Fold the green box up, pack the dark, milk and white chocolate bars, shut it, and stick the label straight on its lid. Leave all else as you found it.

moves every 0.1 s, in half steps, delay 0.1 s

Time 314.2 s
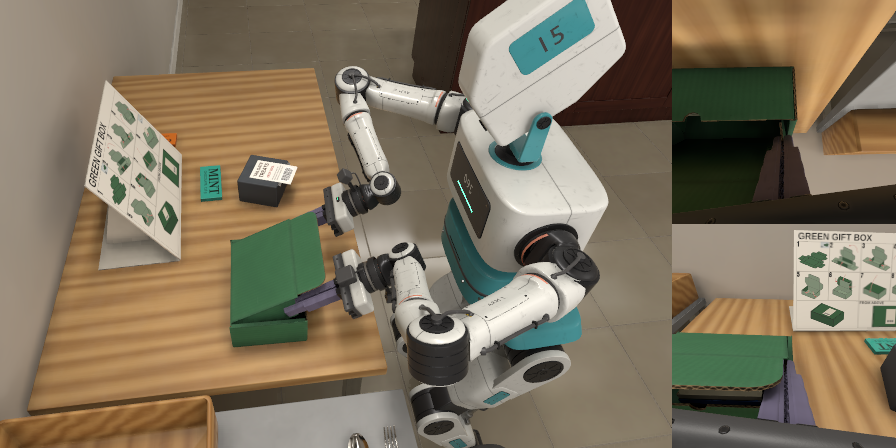C545 R476730469410543487491511599002e517675545 L483730415411543487519511402002e543668356

R495502503e500470487
hold
L498498501
hold
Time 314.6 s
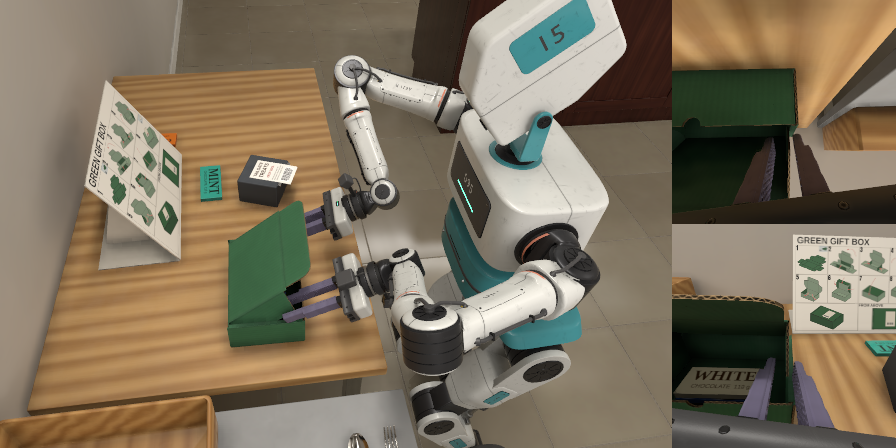C545 R475731469410541487491511599026e516666540 L482731415409540487519511402026e542666359

hold
hold
R503498501501500497500 L502498499501500497500
R515490504503500483500 L516490501502500481500
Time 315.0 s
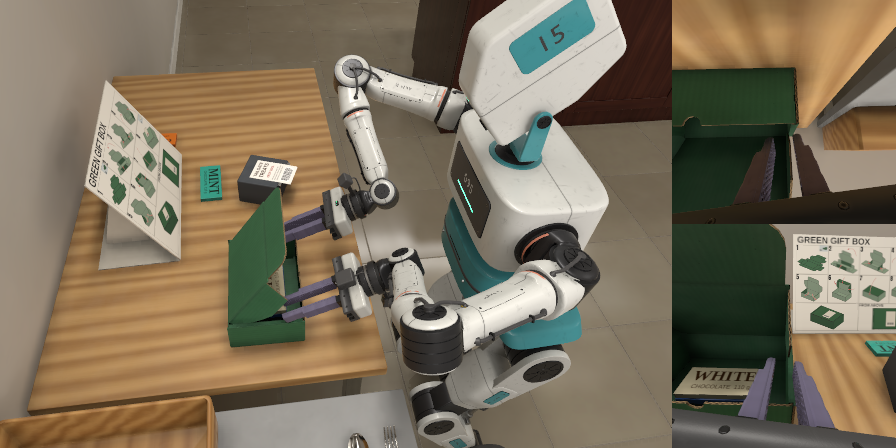C545 R475731469410541487491511599026e516666540 L482730415410541487519511402026e542666359

R530480507504500467500 L537480502505500464500
R546470517507502452500e528464556 L552468492506500450500
R552464528509500442540e535482570 L558462478507500443500e566456436
R530466552508488458540e551498599 L546462453514512460500e600496404
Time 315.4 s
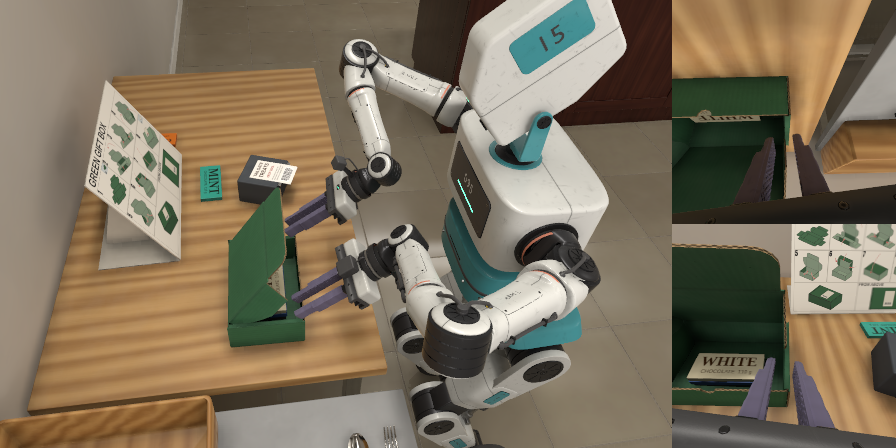C545 R481727471421561490494509599026e520660547 L489726415422561488522509403026e548657353

R499474574505474484540 L524468430518524482500
R485488559506462495540 L509476442523536493500
R483500524509450496527 L502482472529544495500e626542431
R482508504512444496500e545506545 L497484486533546495500
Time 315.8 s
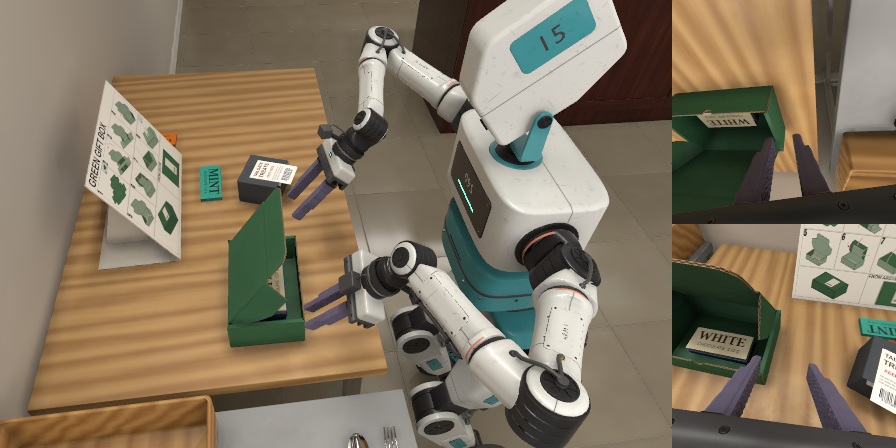C545 R483721484438576479473505596066e534662570 L496719403436576514503521402026e575661331

R482508500510446497500e533500531 L496484491533546495500
R483504497508448498500 L496484491531546496500
R484506499510448497500 L496484493530546497500
R482508500510444497500 L498484492531550496500e482540500
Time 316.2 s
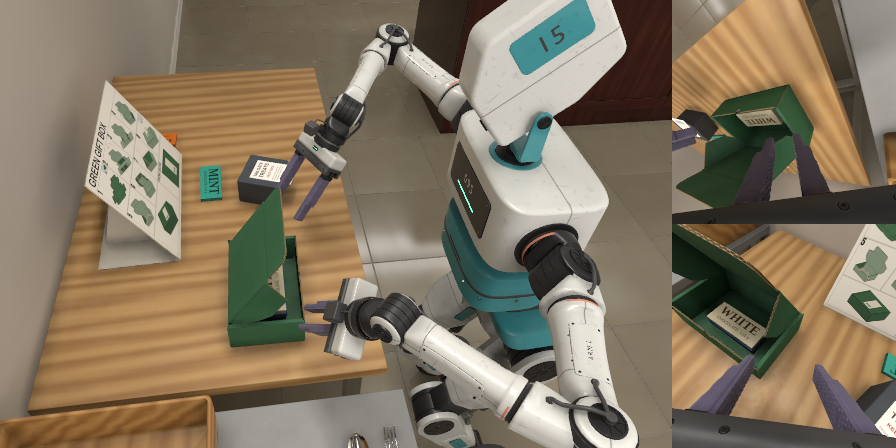C545 R479722484453579461437500578084e541663578 L495715400451570552473545415026e591669324

R480506496510440497500 L499482494535556494500e459544507
R479508495512438496500 L499482494539558494500e435536517
R479508495512438496500e463514469 L496478496539554494500
R482504495509440496500 L496478496538550492500
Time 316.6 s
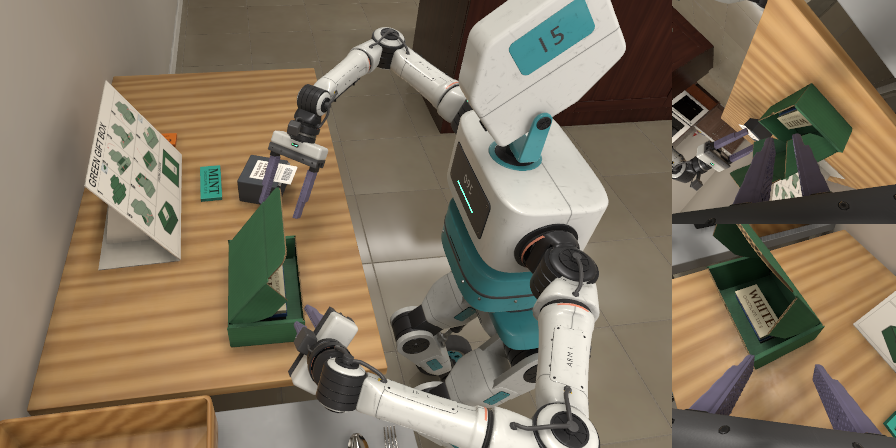C545 R474723483475584451410498543084e539665576 L494711398482552583447566447026e582677326

R481508494509440496500 L496478496539542483530
R476514483510434497500 L492472497540524458500
R476522474510438497500 L489470501535504436500
R480526470506464499500 L487472506522486422500
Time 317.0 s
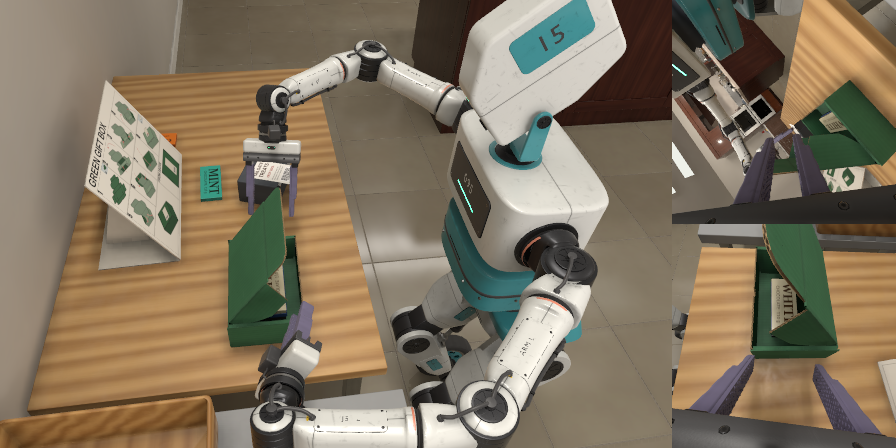C545 R470726480502588452400500496084e527668564 L493705398513524596456588484026e561683337

R489524474 L487472511513474418500
R497514486 L488472512507470416500
R498504496499500503500 L487474511507468416500
L486474512507468416500e548478467
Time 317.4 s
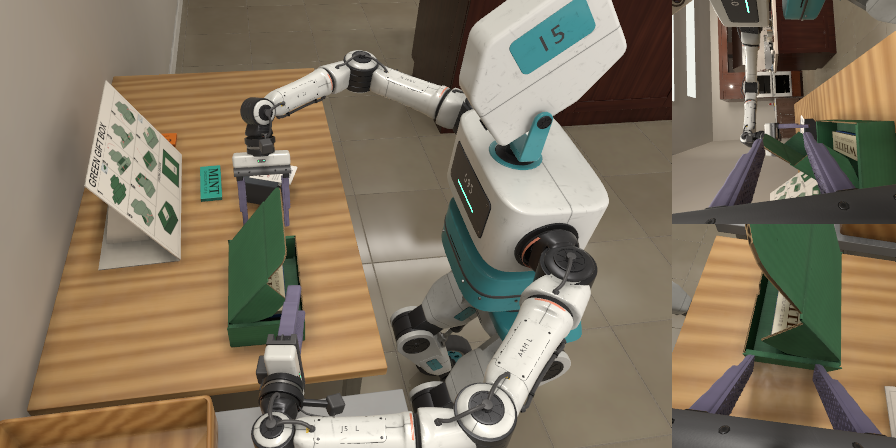C545 R468730476507588454401501486084e521670554 L490700400506509599511599490056e561685337

L487476513507470416500e544470472
L486476521508470418500
L485480528507474429500
L487490538505484460500
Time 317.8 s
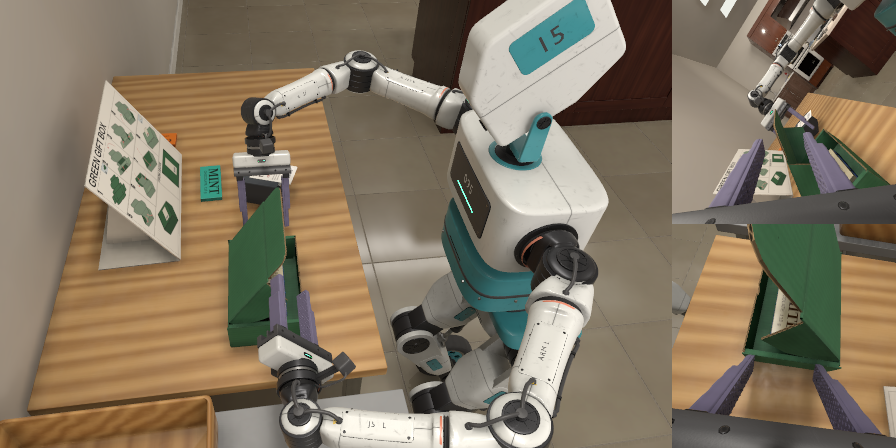C545 R468730476507588453401500486084e521671555 L487694404485506599573568507056e570680331

L490500538500494487500
L495502522
L499500507
hold
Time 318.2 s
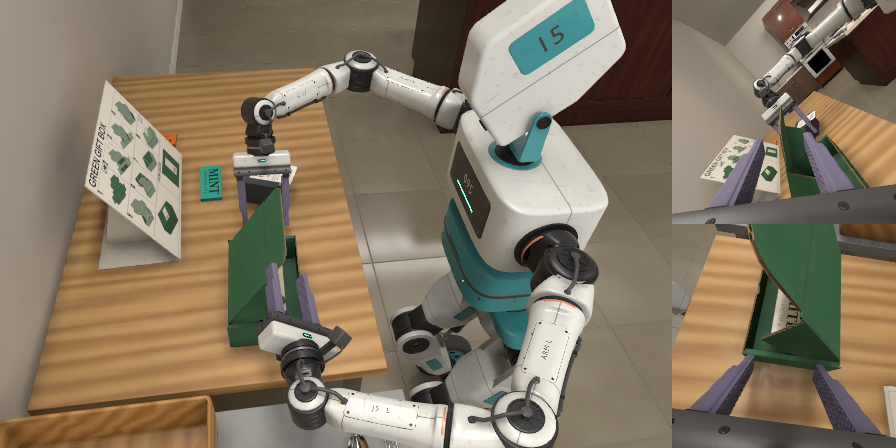C545 R468730476506588453401500486084e521671555 L485693410481507598580559511056e571678330

hold
R501508493 L502504508501502502500
R503516487500502500500 L503508519500502504500
R504524485 L499508530
R505526487 L495504536
